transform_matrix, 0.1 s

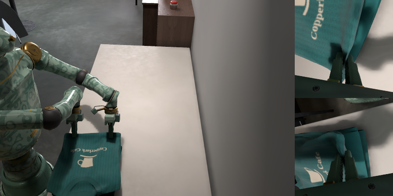R 310 89 100, 7 -42 -91, -15 89 -42, 6. L 494 127 101, 8 -40 -91, -16 90 -41, 7. Base. Camera 857 -807 1168, -15 76 -64, 98 21 2
right matrix: -0.986 -0.147 0.073 0.310 -0.164 0.894 -0.416 0.089 -0.004 -0.423 -0.906 0.100; gripper: 0.006
left matrix: -0.984 -0.158 0.077 0.494 -0.175 0.899 -0.401 0.127 -0.006 -0.409 -0.913 0.101; gripper: 0.007
base: 0.000 0.000 0.000

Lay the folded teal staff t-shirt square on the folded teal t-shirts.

right matrix: -0.986 -0.148 0.074 0.309 -0.165 0.899 -0.406 0.092 -0.006 -0.412 -0.911 0.098; gripper: 0.004
left matrix: -0.985 -0.157 0.076 0.494 -0.174 0.904 -0.391 0.129 -0.008 -0.398 -0.917 0.100; gripper: 0.004
